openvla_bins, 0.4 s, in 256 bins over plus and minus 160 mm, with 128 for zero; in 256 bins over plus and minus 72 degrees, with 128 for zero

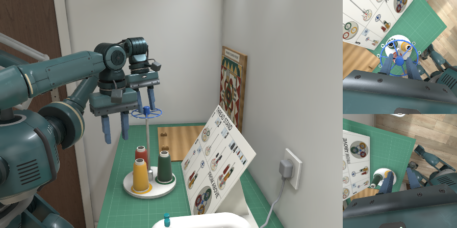R -144 59 735, 1 94 33, -86 18 -48, 36. L -85 -21 964, 16 98 15, -84 21 -49, 36. Base. Camera 605, -1 -94 -33

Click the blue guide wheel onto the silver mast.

128 128 128 128 128 128 84 125 99 121 128 128 128 83 128 128 128
